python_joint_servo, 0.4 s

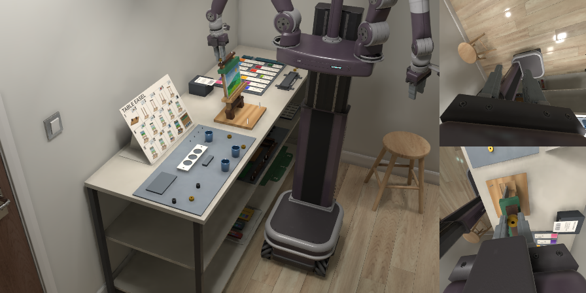R joints 93 27 30 98 -1 35 -92, 42 -523 1153, 0 17 -99, -1 -99 -17, 21. L joints 47 6 27 123 -27 33 -142, 191 409 1224, -25 9 -96, 84 -47 -27, 40. Torso joints 978. Base. Camera 2085 365 2112, -76 -33 -56, -40 92 0
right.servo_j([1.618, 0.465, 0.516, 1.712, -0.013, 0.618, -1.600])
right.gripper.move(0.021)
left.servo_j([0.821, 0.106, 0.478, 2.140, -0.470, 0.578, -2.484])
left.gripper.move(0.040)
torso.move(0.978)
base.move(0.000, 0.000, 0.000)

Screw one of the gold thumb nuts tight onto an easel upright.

right.servo_j([1.619, 0.485, 0.528, 1.705, -0.014, 0.593, -1.601])
right.gripper.move(0.000)
left.servo_j([0.820, 0.105, 0.478, 2.141, -0.471, 0.578, -2.483])
